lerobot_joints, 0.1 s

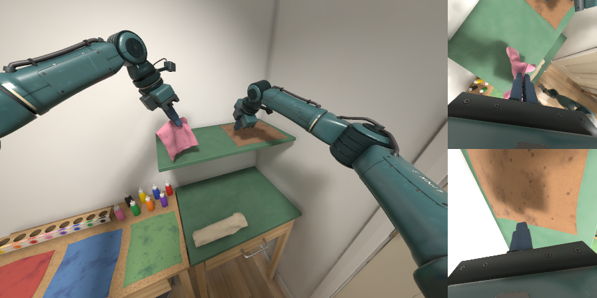R joints 94 29 -76 58 76 -69 -71, 714 -204 1213, 58 16 -80, -79 -14 -60, 0. L joints 107 16 -80 59 102 -86 -9, 597 34 1297, 24 -35 -90, -82 -57 0, 4. Torso joints 508. Base. Head -12 30. Camera 118 -19 1461, 85 -18 -50, -21 -98 0
{"right_j1.pos": 93.6, "right_j2.pos": 28.7, "right_j3.pos": -76.3, "right_j4.pos": 58.1, "right_j5.pos": 75.8, "right_j6.pos": -68.9, "right_j7.pos": -71.4, "right_grip.pos": 0, "left_j1.pos": 107.4, "left_j2.pos": 15.9, "left_j3.pos": -80.4, "left_j4.pos": 59.3, "left_j5.pos": 101.5, "left_j6.pos": -85.8, "left_j7.pos": -8.8, "left_grip.pos": 4, "t1.pos": 507.8, "forward.pos": 0.0, "left.pos": 0.0, "turn_left.pos": 0.0, "pan.pos": -12.0, "tilt.pos": 30.1}

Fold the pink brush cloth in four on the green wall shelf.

{"right_j1.pos": 93.6, "right_j2.pos": 28.7, "right_j3.pos": -76.3, "right_j4.pos": 58.1, "right_j5.pos": 75.8, "right_j6.pos": -68.9, "right_j7.pos": -71.4, "right_grip.pos": 0, "left_j1.pos": 106.3, "left_j2.pos": 16.8, "left_j3.pos": -78.3, "left_j4.pos": 58.5, "left_j5.pos": 103.5, "left_j6.pos": -88.0, "left_j7.pos": -18.3, "left_grip.pos": 4, "t1.pos": 507.8, "forward.pos": 0.0, "left.pos": 0.0, "turn_left.pos": 0.0, "pan.pos": -12.0, "tilt.pos": 30.2}
